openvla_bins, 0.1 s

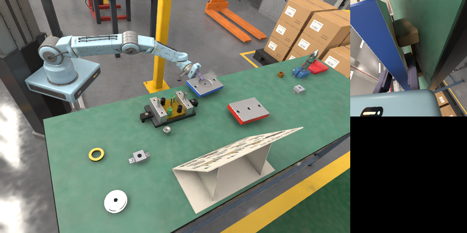R 147 -204 1200, 58 78 -24, -29 47 84, 31. Camera 765, 13 -66 -74

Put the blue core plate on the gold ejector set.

129 127 126 123 131 124 108
